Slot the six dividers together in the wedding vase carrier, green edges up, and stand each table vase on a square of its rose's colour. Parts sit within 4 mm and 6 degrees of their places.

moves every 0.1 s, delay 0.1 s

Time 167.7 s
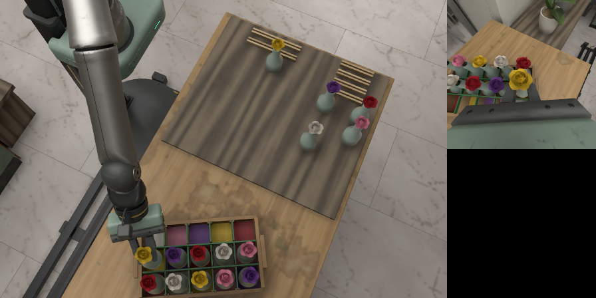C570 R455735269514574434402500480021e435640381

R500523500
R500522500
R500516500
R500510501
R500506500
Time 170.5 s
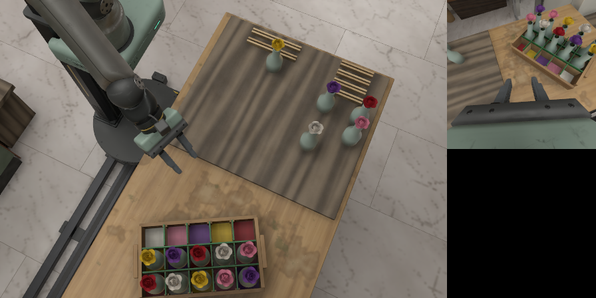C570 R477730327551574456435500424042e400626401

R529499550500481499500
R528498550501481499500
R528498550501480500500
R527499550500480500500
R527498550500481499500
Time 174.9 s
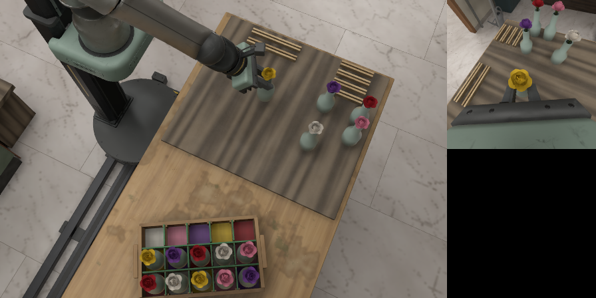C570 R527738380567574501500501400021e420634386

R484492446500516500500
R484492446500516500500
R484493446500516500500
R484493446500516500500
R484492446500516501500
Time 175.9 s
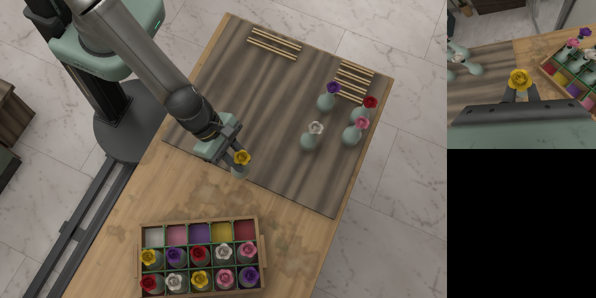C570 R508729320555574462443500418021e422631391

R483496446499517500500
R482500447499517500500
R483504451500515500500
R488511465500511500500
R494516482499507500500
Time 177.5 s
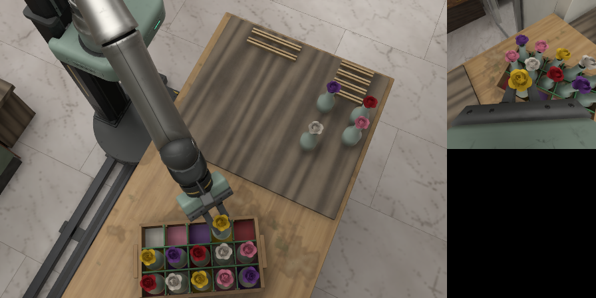C570 R497736287538575445417501444021e437640383

R500524500
R500521500
R500515500
R500510500
R500505500
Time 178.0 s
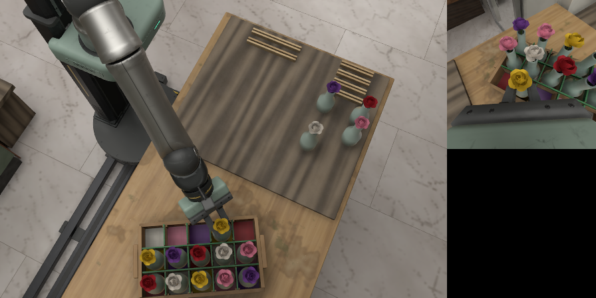C570 R497747287538575445417501444021e437644377

R500502500
hold
hold
R500501500500500500521
hold
hold
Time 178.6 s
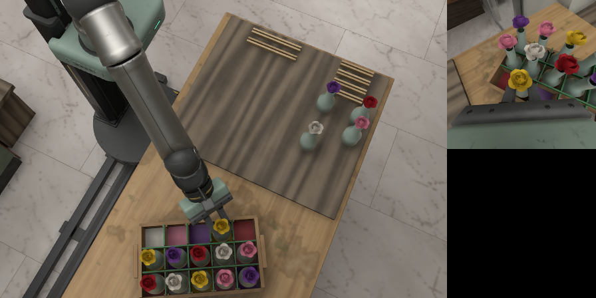C570 R497748287538574445417500444036e437645376

hold
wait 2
R495491507
R491481514
R490475521500498500500
R494476527501496500500
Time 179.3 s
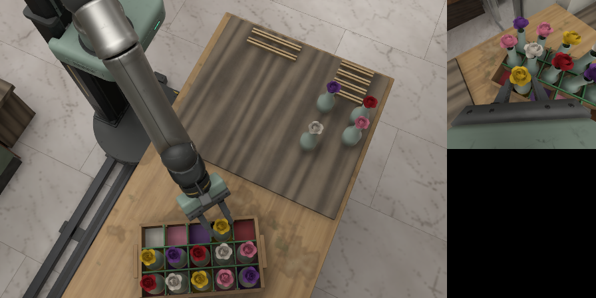C570 R495744290538574445417500444042e435641380

R504477535500494500500
R513480542500492500500
R521486545500491500500
R524490544500491500500
R529493544500491500500
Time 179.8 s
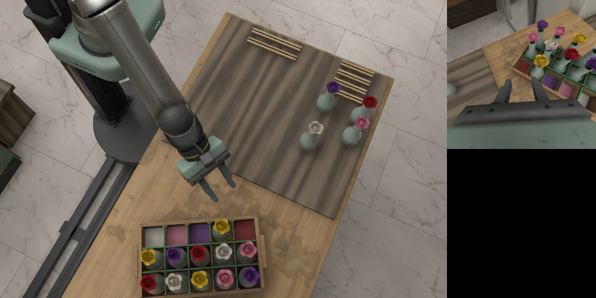C570 R499732310544574450425501434042e429631393

R530494543500491500500
R531496543500491500500
R531498543500491500500
R532498542500491500500
R531498541500491500500
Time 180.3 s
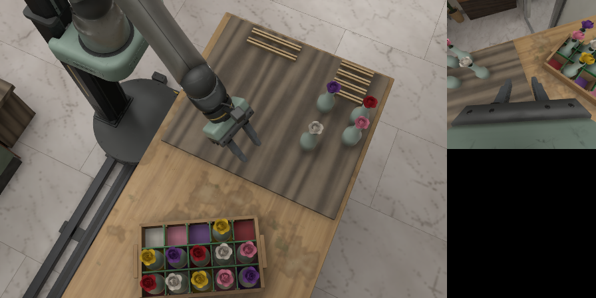C570 R515730334552574458437500422042e432628404

R532499542501491500500
R532499542501491500500
R532498542500491500500
R532499542500492500500
R533500542500492500500
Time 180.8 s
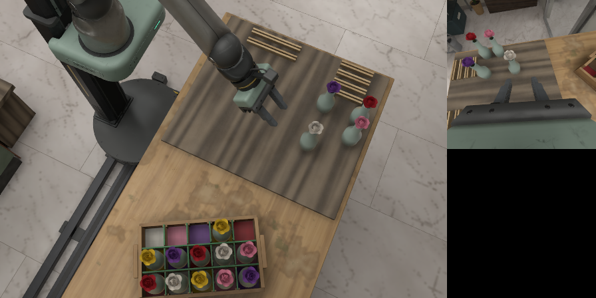C570 R533729357559574468451500413042e438627411

R533501541500491500500
R533503539500491500500
R533505536500492500500
R528507525500494500500
R521508514500496500500
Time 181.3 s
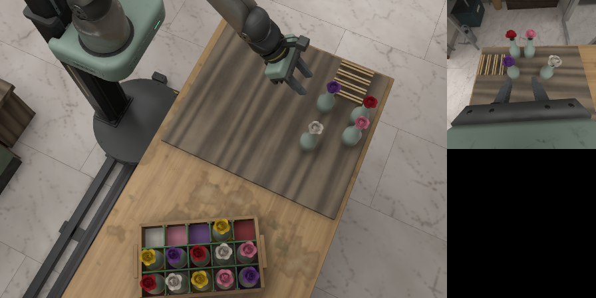C570 R552730379563575477466500406042e449630417

R511505505
R503502502
hold
hold
R510512497
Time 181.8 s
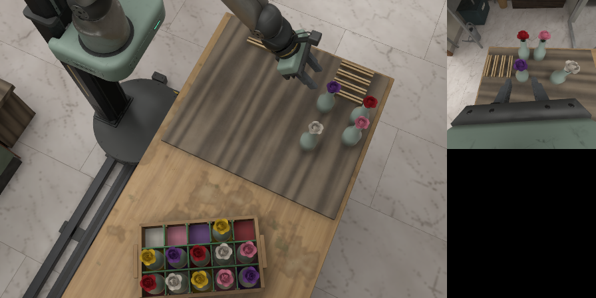C570 R557732382563575480469500405042e453632418

R520523494
R524529493
R522526494
R519522494
R515518495
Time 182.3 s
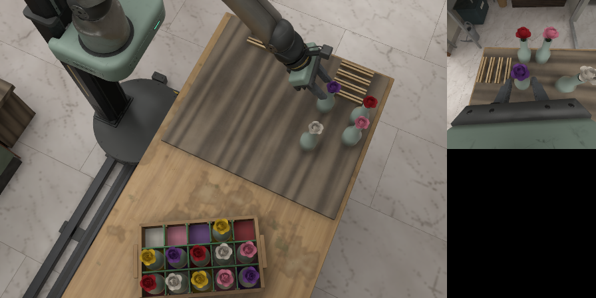C570 R567743379563575480469500405042e465640413

R508509498
hold
hold
hold
R500500500500500499460
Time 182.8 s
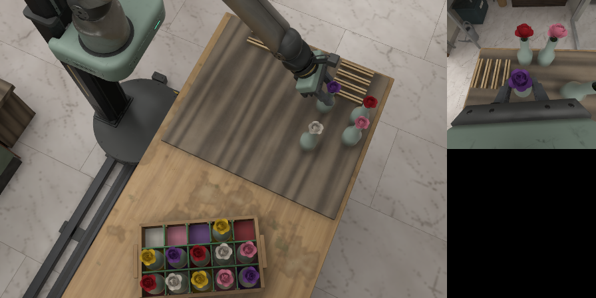C570 R571748378563575480469500405042e469644412

R500500500500500499460
R500500499500499500463
R500500500
R500500500500500500500
hold
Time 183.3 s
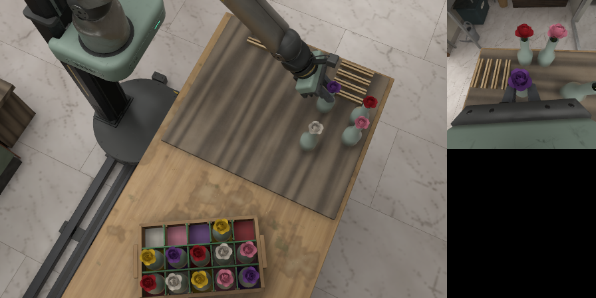C570 R571748378564574480470500405021e469644411

hold
R494489496500502500500
R486478492500504500500
R473474487500506500500
R461478481500509500500
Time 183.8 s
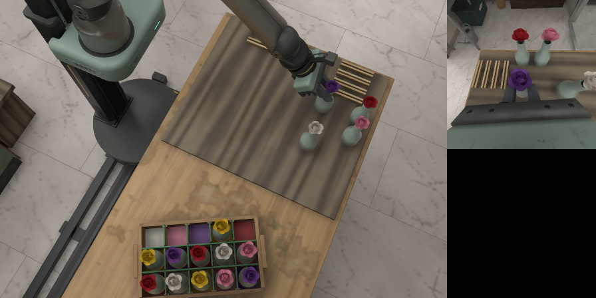C570 R568743376564574478467500406021e466641413

R455480478500510500500
R454481477500510501500
R454482476500510501500
R454482477500510500500
R454483475500511500500
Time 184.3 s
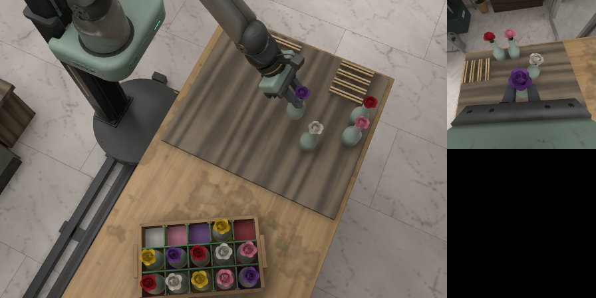C570 R544732365558574467451500413020e449630418

R455485473500511500500
R457487470500511500500
R458488467500511501500
R460490464500511501500
R462492461500511500500
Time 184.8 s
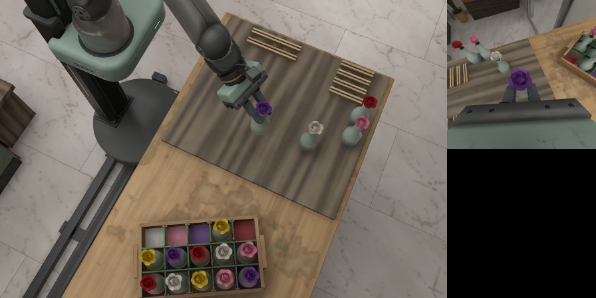C570 R519724350550574456434500425021e436624423

R464495458500511500500
R468496456499511500500
R472499454499511500500e508504488
R474501451500511500500
R476503450500510500500
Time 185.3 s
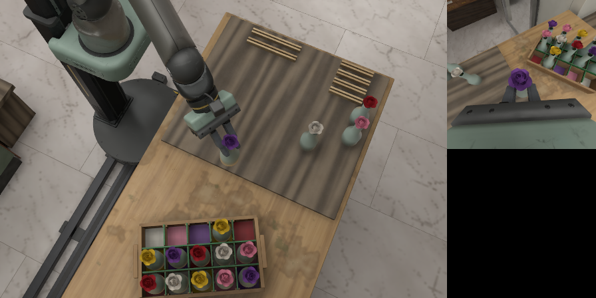C570 R500721327540574446420500440021e434625418

R478505450500510500500
R479507450500510500500
R480508451499510500500
R480512452499510500500
R482515457500510500500
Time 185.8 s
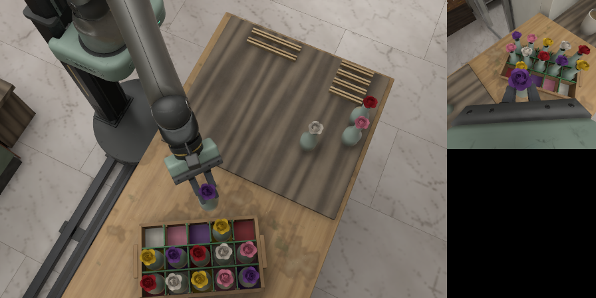C570 R488724299529574440410500457021e440630403

R488519470500507500500
R494519486499503500500
R498511496499501500500
R500503499
hold
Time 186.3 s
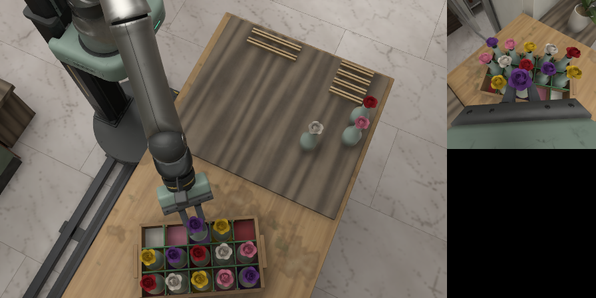C570 R482733285522574437406500467021e445637393

hold
R500501501
R500504501
R500509501499500499500
R500514500
R500520500
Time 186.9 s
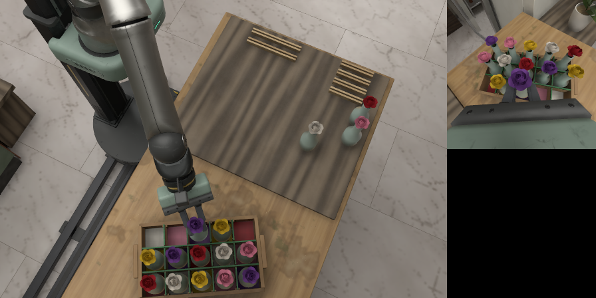C570 R482735285523574436406500467021e445638391

R501524501
R500521501
R500516500
R500510500
R499506500
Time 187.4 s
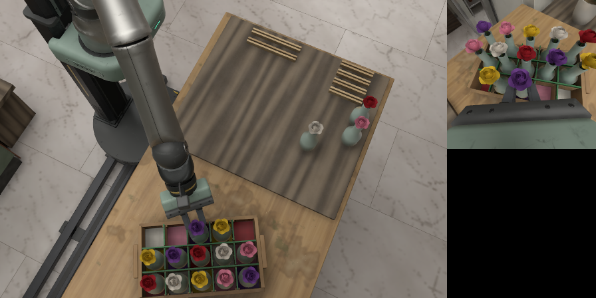C570 R482746285523573436406501467021e444641385

hold
hold
R501501500501500500521
hold
hold
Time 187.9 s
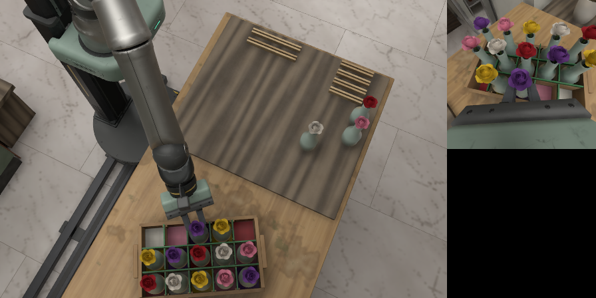C570 R482747285523573436406501467026e444642384

hold
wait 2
R497490508
R494480517
R496474524500497500500
R501472527500494501500
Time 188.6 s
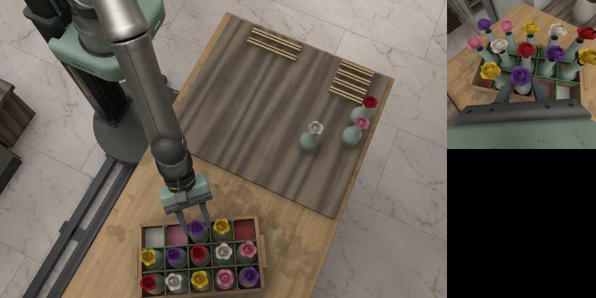C570 R481743289523574436406501467042e443639388

R511470532500491501500
R524470536500488500500
R533474534500486500500
R538477531500486500500
R543481530501486500500
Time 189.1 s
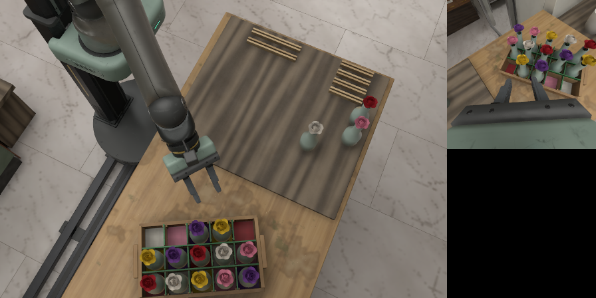C570 R490727306534573441414500449042e435629403

R545483529501486500500
R546486528500485500500
R546490529500485500500
R547494529500486500500
R548496530500486500500
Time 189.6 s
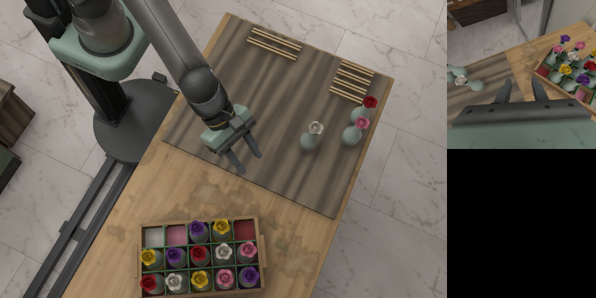C570 R515719323549574453431500428042e435628407

R547500530500485500500
R546503529500485500500
R546507529500486500500
R547510530500486500500
R546513529500486499500e522514488
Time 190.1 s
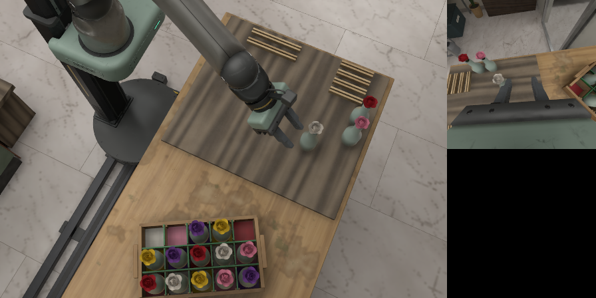C570 R541720339559574468453500412042e443631404

R545515528501486499500
R544516526500486500500
R542517523500488500500
R534517517500491500500
R523514508500494500500
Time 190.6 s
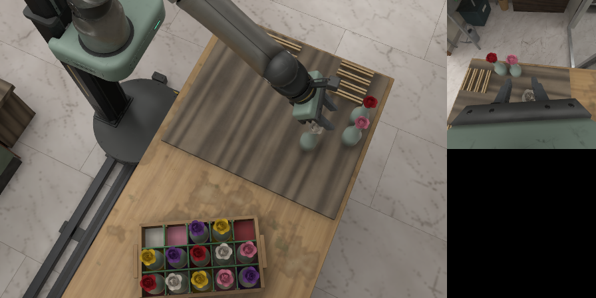C570 R566728353565574485477500403042e457641397

R512507502
R504502501
hold
hold
R510512498
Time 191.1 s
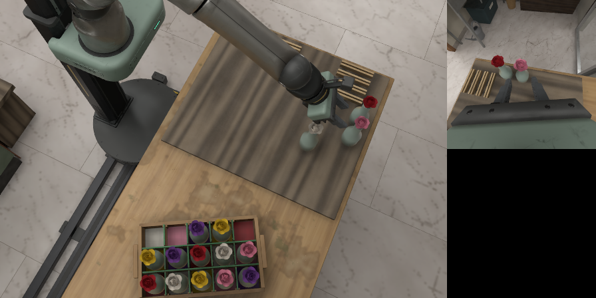C570 R573732356566574488482500402042e461645395

R521524496
R525529495
R522525496
R519521497
R516518497
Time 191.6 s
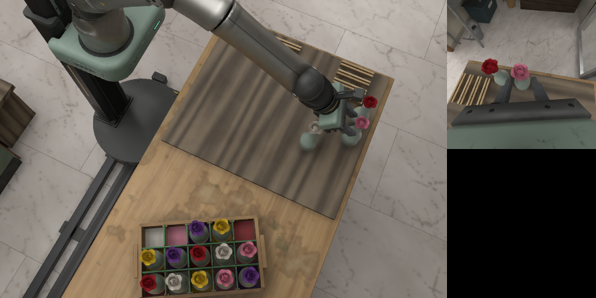C570 R582743354566575488482500402042e471655392

R509509499
R502503500
hold
hold
R500500500500500500460
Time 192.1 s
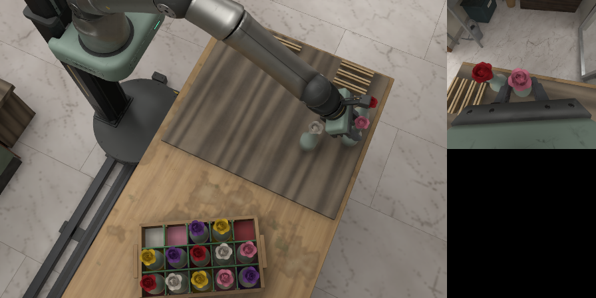C570 R586748353566574488482500402042e475660391

R500500500500500500460
R500500500500500500463
hold
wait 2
R500485500500501500500
R499469499500502500500
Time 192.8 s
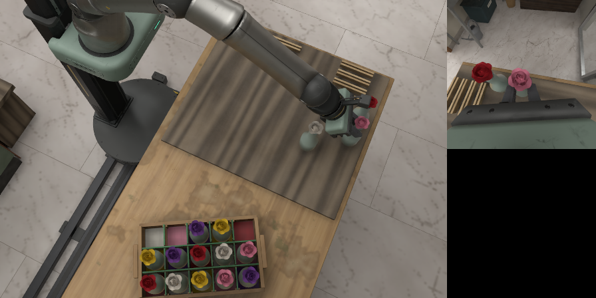C570 R586748353566574488482500402021e475660391

R493456499500505499500
R487452499500507500500
R478452498500508500500
R470457498500509500500
R461464498500511500500
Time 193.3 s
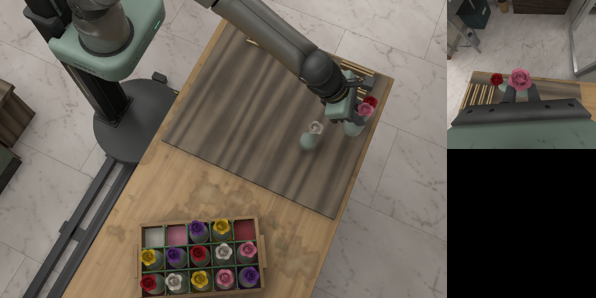C570 R581726353565574482473500404021e468647401

R455471498500511501500
R451479497500511501500
R448485497500511500500
R446490498500511500500
R445494497500511501500
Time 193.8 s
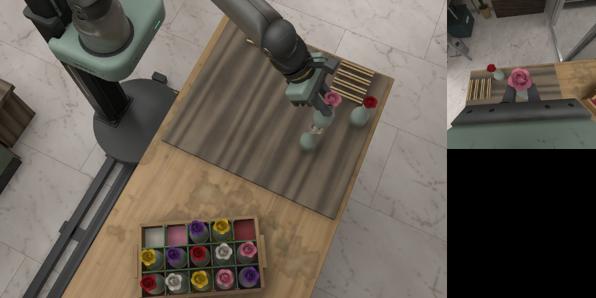C570 R556711352560574469454500411021e451631415

R446497497500511501500
R445497496500510500500
R445498493500511500500
R446499489500512501500
R448501486500512501500
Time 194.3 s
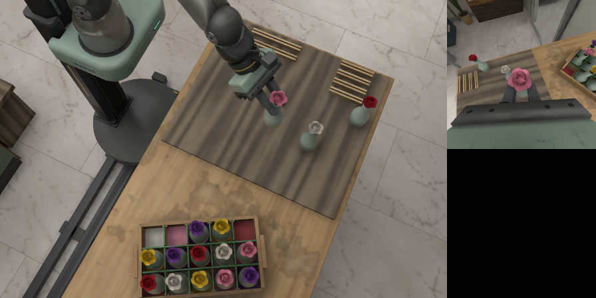C570 R525708349552574457436500423021e432623425

R448502481500512500500
R450504474500512500500
R454506469500512501500
R458509464501513501500
R463510460500513500500
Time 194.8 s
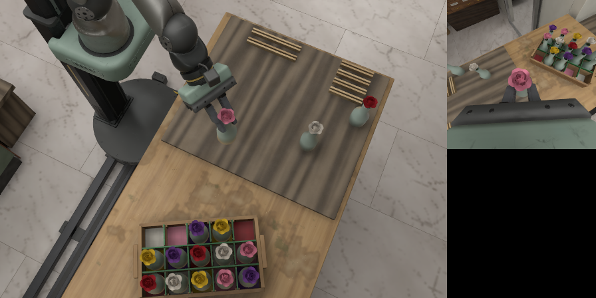C570 R497710338541574447421500439021e420621427

R469511456500511500500
R473512453500511500500
R476514451500511500500
R479515452499510500500
R480516452499510500500
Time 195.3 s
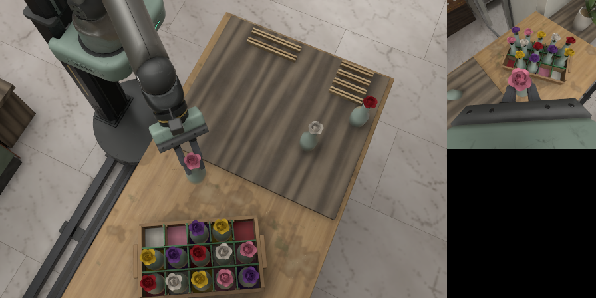C570 R480716314528575440409501459021e430624417

R481517452500510500500
R481520454500510500500
R482522459500509500500
R489523473500506500500
R495521487499504500500
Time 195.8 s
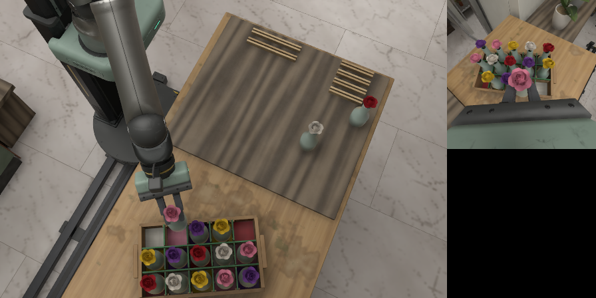C570 R469727288516575436403501477021e440632398

R499512496
hold
hold
hold
R500502500
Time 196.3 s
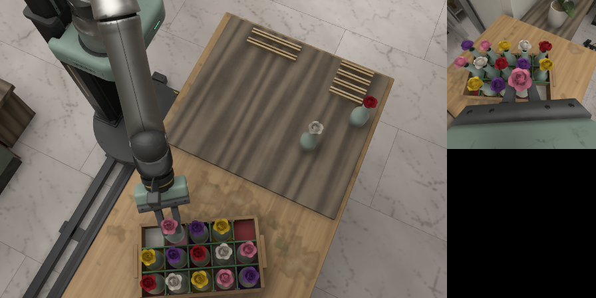C570 R468733284514574434402500480021e443635394

R500504500
R500509500
R500514500
R500520500
R500523501
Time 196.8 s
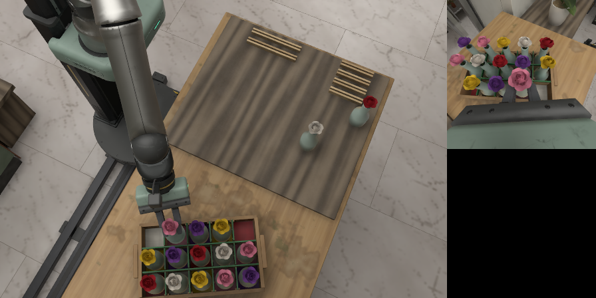C570 R468737284514574434402500480021e443637391

R500521501
R500516500
R500510500
R499505500
hold
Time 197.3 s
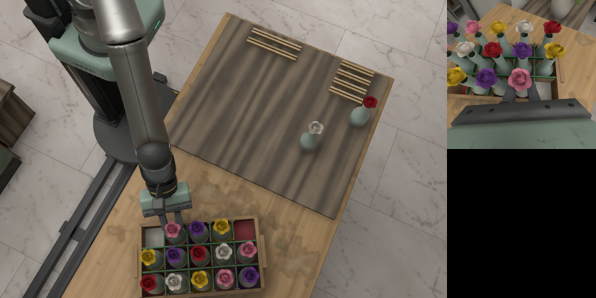C570 R468747284514574434402500480021e444640386

R501501500
R501500500
hold
R500500500500500500521
hold
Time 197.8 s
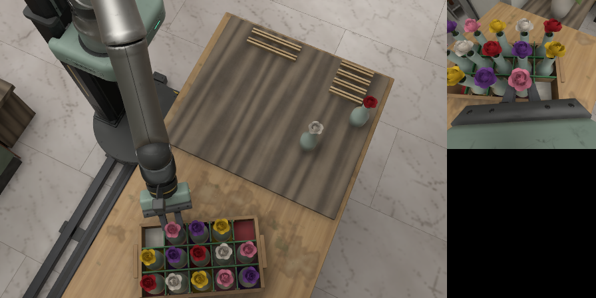C570 R468748284513574434402500480021e444641386

hold
hold
hold
hold
R498491508
R497482517
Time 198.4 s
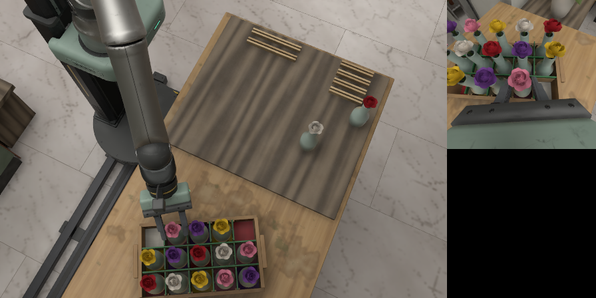C570 R468747285513574435402500480042e444641386

R500476524500497500500
R505475528500494500500
R515477534500492500500
R526481538500490500500
R533486538501489500500
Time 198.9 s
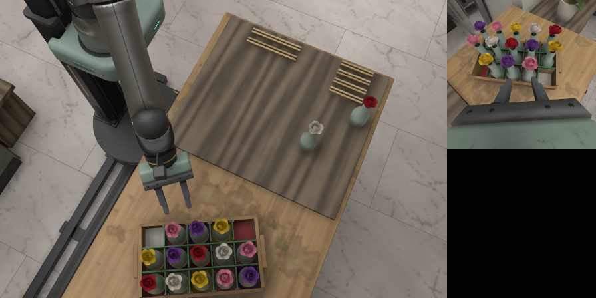C570 R472735301520574436405500470042e439631400

R536489537501488500500
R539492536500488500500
R541495536500488500500
R542496535500488500500
R542497534500488500500
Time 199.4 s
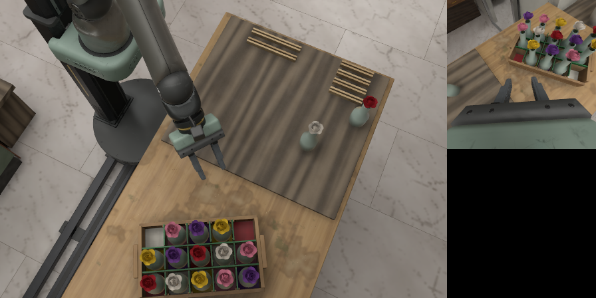C570 R493730321534574442414500450042e437627412

R542498534500488500500
R542498533500489500500
R543498533500489500500
R543499534500488500500
R543500533500488500500
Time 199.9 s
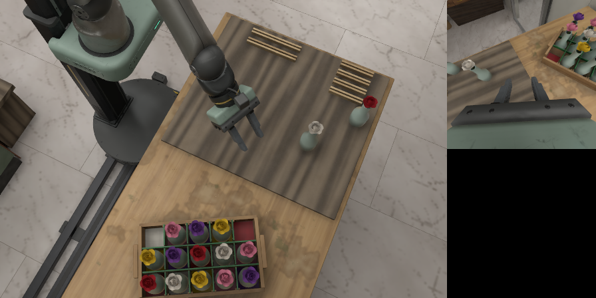C570 R517729339545574451427500432042e441627418

R544500532500488499500
R544503531501488499500
R541504527500489500500
R534507518500492500500
R524508511500495500500
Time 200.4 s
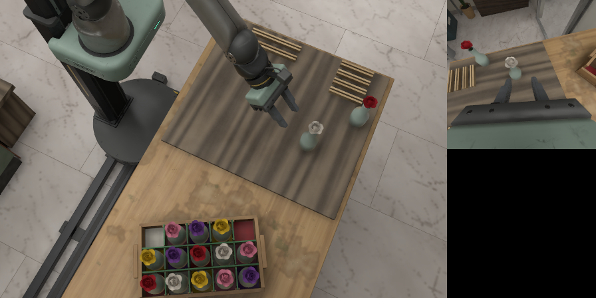C570 R540730355555574462443500418042e448630418

R511506503
R504502501500499499500
hold
hold
R509512495
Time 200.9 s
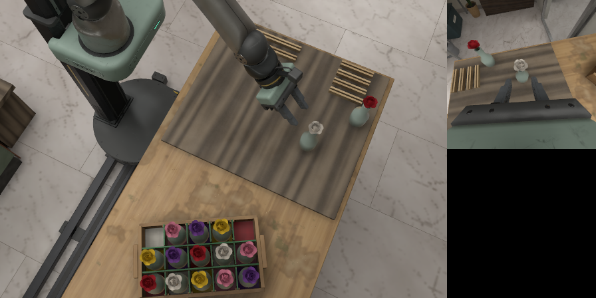C570 R545732356557574464446500416042e452632416

R517524489
R521530486
R519527487
R517523489
R513518491
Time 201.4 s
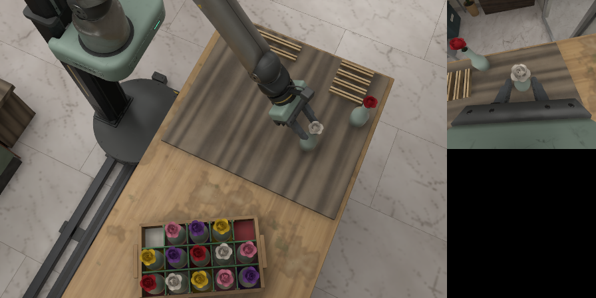C570 R554745350556574464446500416042e463640409

R507509496
hold
hold
hold
R500500500501500500460
R500500500501500500460
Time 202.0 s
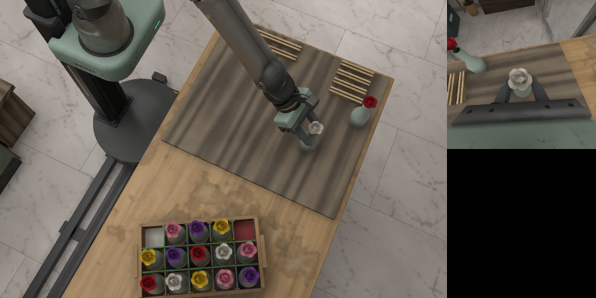C570 R557748349557574464446500416042e467644406

R500500499500500500460
R500500500
hold
hold
R494490500
